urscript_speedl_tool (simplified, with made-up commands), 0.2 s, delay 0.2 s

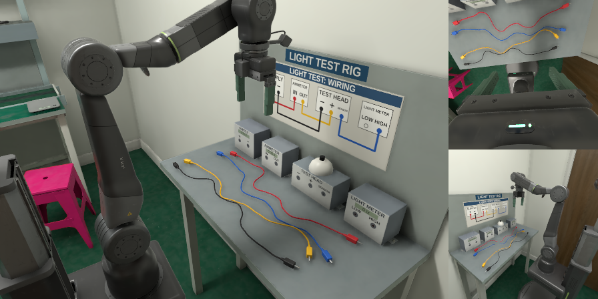R 65 290 757, 0 100 0, 51 0 -86, 110. Base. Camera 1537, -2 49 87, 100 4 0

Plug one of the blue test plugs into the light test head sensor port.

speedl(in_tool([0.071, -0.180, 0.118, 0.00, 0.08, -0.85]), a=5)
rq_move(79)
set_base([0.000, 0.000, 0.00])
